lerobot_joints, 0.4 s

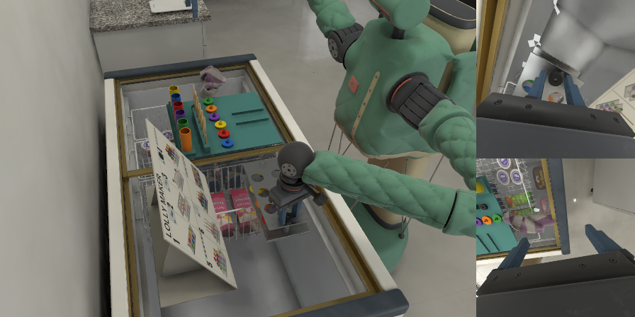R joints -11 117 24 103 119 -94 23, 632 -554 274, 0 0 -100, 0 -100 0, 110. L joints 123 73 -117 122 -79 89 -29, 613 408 63, 0 0 -100, 97 24 0, 36. Torso joints 474. Base. Camera 967 1026 906, -24 -70 -67, -95 32 0
{"right_j1.pos": -10.9, "right_j2.pos": 117.3, "right_j3.pos": 23.7, "right_j4.pos": 103.4, "right_j5.pos": 118.7, "right_j6.pos": -93.7, "right_j7.pos": 22.7, "right_grip.pos": 100, "left_j1.pos": 123.3, "left_j2.pos": 72.8, "left_j3.pos": -117.1, "left_j4.pos": 122.1, "left_j5.pos": -79.5, "left_j6.pos": 89.1, "left_j7.pos": -28.8, "left_grip.pos": 33, "t1.pos": 474.1, "forward.pos": 0.0, "left.pos": 0.0, "turn_left.pos": 0.0}

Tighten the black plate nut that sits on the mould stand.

{"right_j1.pos": -10.9, "right_j2.pos": 117.3, "right_j3.pos": 23.8, "right_j4.pos": 103.4, "right_j5.pos": 118.7, "right_j6.pos": -93.7, "right_j7.pos": 22.7, "right_grip.pos": 100, "left_j1.pos": 125.1, "left_j2.pos": 72.5, "left_j3.pos": -119.1, "left_j4.pos": 122.1, "left_j5.pos": -79.0, "left_j6.pos": 88.4, "left_j7.pos": 22.8, "left_grip.pos": 33, "t1.pos": 473.3, "forward.pos": 0.0, "left.pos": 0.0, "turn_left.pos": 0.0}
